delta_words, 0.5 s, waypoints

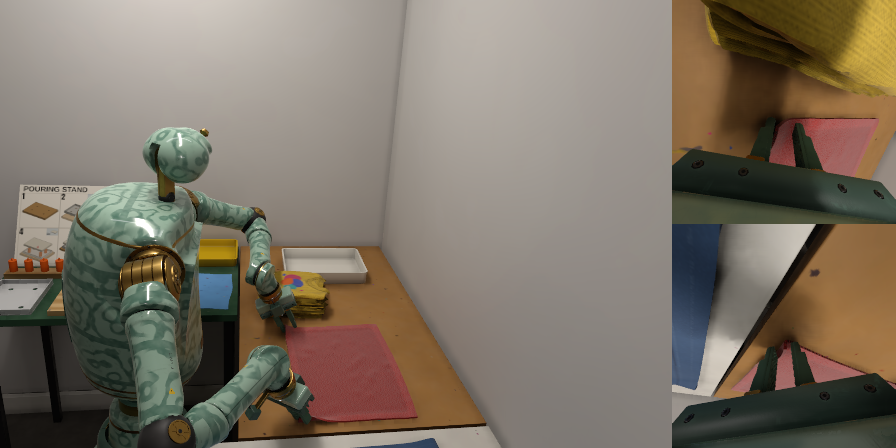R -23 855 1024, 36 88 31, -80 12 59, 20. L -88 856 1426, 40 90 19, 89 -43 14, 26. Base. Camera 878, 2 34 94, 100 -7 0

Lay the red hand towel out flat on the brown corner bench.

R left 6 up 12 near 3 tipnear 4 ccw 4 tipleft 2 open 17 L left 15 up 10 near 2 tipnear 2 tipleft 7 open 19 B500500500
